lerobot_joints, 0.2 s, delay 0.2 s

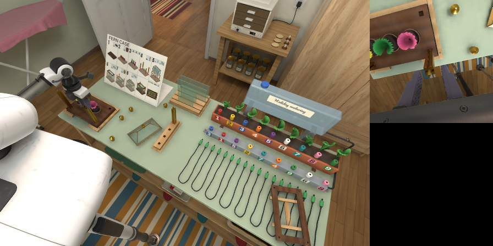R joints -98 96 71 122 -105 -103 166, 552 232 184, 0 1 -100, -23 -97 -1, 34. Torso joints 607. Base. Camera 118 -395 916, 54 15 -83, 29 -96 1
{"j1.pos": -97.9, "j2.pos": 96.3, "j3.pos": 70.9, "j4.pos": 121.8, "j5.pos": -105.5, "j6.pos": -102.7, "j7.pos": 166.4, "grip.pos": 30, "t1.pos": 607.3, "forward.pos": 0.0, "left.pos": 0.0, "turn_left.pos": 0.0}

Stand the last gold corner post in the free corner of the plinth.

{"j1.pos": -90.6, "j2.pos": 102.6, "j3.pos": 65.7, "j4.pos": 120.3, "j5.pos": -113.5, "j6.pos": -103.8, "j7.pos": 157.8, "grip.pos": 30, "t1.pos": 607.3, "forward.pos": -0.1, "left.pos": 0.0, "turn_left.pos": 0.0}
